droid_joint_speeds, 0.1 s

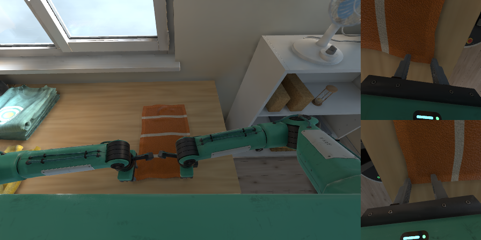R joints 57 23 -100 119 52 -86 8, 338 -21 777, 0 0 -100, 100 3 0, 42. L joints 42 53 -86 131 45 -83 -9, 326 202 779, 1 0 -100, -100 -3 -1, 43. Torso joints 674. Base. Head 0 54. Camera 127 1 1454, 58 0 -81, 0 -100 0

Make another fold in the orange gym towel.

[-0.04, -0.04, -0.02, -0.08, -0.03, -0.01, 0.03, 0.61, -0.02, -0.04, -0.02, -0.05, -0.04, -0.03, 0.05, 0.61, 0.000, 0.000, 0.000, 0.00, 0.00, 0.00]
